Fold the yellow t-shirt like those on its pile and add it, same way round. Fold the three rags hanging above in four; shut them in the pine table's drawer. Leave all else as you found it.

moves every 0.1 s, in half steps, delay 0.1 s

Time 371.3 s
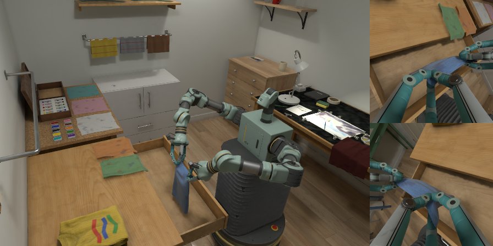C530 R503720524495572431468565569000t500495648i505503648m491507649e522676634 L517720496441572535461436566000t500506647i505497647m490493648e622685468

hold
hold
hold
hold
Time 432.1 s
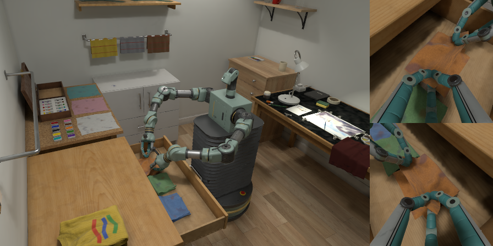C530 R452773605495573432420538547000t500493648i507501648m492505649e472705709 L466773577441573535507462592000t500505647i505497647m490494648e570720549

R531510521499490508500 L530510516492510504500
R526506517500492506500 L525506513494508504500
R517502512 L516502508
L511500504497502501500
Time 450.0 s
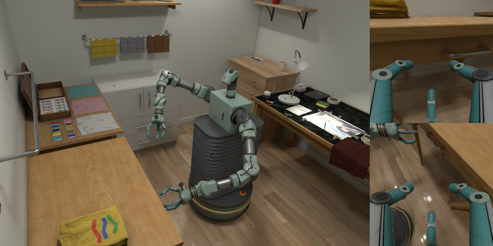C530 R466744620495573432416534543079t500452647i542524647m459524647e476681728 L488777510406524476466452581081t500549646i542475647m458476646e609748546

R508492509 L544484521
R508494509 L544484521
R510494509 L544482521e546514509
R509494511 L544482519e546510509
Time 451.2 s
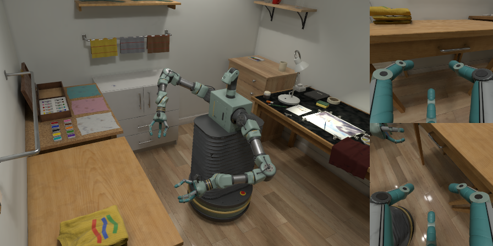C530 R469742623495573432416534543079t500452647i542524647m459524647e477679731 L508769518406524475466452581081t500548646i542476647m459476647e632748548

R506496506 L525482513e523500506
L516488508
hold
hold
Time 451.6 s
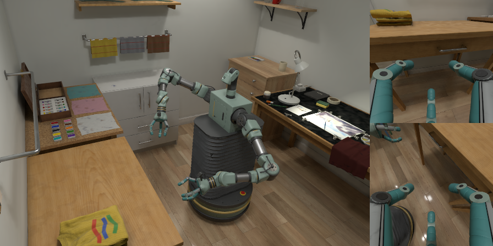C530 R469742624495573432416534543079t500452647i542524647m459524647e477679732 L511767519406524476466452581081t500548646i542476647m459476647e635748549

hold
hold
hold
hold
L503496503
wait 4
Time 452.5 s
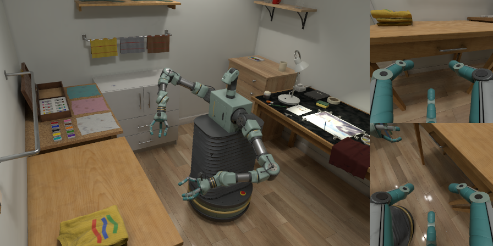C530 R469742624495573432416534543079t500452647i542524647m459524647e477679732 L511767519406524476466452581081t500548646i542476647m459476647e635748549

hold
hold
hold
hold
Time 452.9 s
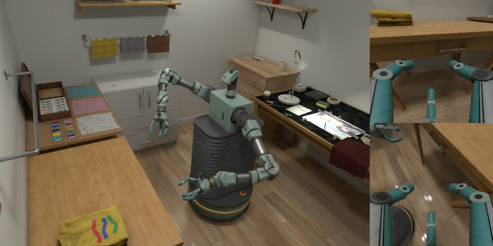C530 R469742624495573432416534543079t500452647i542524647m459524647e477679732 L511767519406524476467452581081t500548646i542476647m459476647e635748549

hold
hold
hold
hold
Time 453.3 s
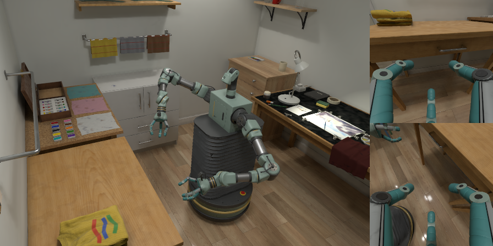C530 R469742624495573432416534543079t500452647i542524647m459524647e477679732 L511767519406524476467452581081t500548646i542476647m459476647e635748549

done
